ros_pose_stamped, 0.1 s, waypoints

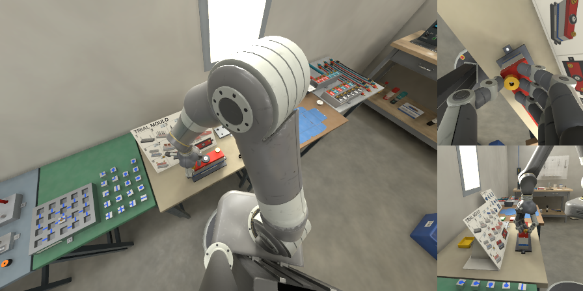R 285 356 139, 0 0 -100, 100 9 0, 25, tips 0 -23 176, 30 21 178, 0 25 179, -30 21 178. Base. Camera 7 168 859, 51 9 -85, 17 -99 0
pose: {position: {x: 0.2855, y: 0.3562, z: 0.1394}, orientation: {x: -0.673, y: -0.739, z: -0.001, w: 0.000}}
gripper: {position: 0.0246}
thumb: {thumb_x: 0.0000, thumb_y: -0.0226, thumb_z: 0.1763}
index: {index_x: 0.0303, index_y: 0.0206, index_z: 0.1778}
middle: {middle_x: 0.0000, middle_y: 0.0253, middle_z: 0.1791}
ring: {ring_x: -0.0303, ring_y: 0.0207, ring_z: 0.1780}
base: {forward: 0.0000, left: 0.0000, turn_left: 0.000}

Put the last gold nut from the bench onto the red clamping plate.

pose: {position: {x: 0.2843, y: 0.3573, z: 0.1393}, orientation: {x: -0.830, y: -0.557, z: -0.001, w: 0.000}}
gripper: {position: 0.0093}
thumb: {thumb_x: 0.0000, thumb_y: -0.0206, thumb_z: 0.1755}
index: {index_x: 0.0303, index_y: 0.0203, index_z: 0.1778}
middle: {middle_x: 0.0000, middle_y: 0.0202, middle_z: 0.1780}
ring: {ring_x: -0.0303, ring_y: 0.0208, ring_z: 0.1780}
base: {forward: 0.0010, left: 0.0000, turn_left: 0.000}
